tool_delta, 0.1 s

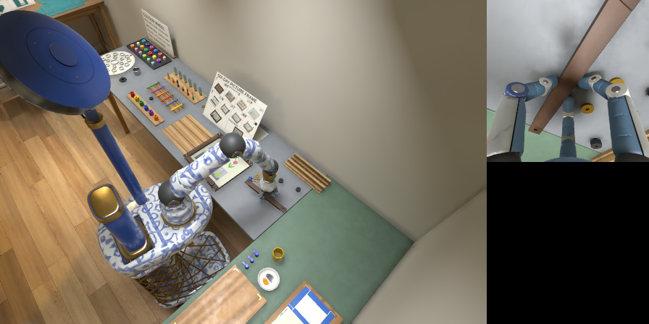R 124 1349 773, -1 100 -1, 67 1 74, 34, tips 0 -25 147, 21 13 147, -21 13 147. Base. Camera 2186, 0 81 59, 100 0 0

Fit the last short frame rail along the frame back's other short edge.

R501500502504501500482t500505497i496496497m505496497
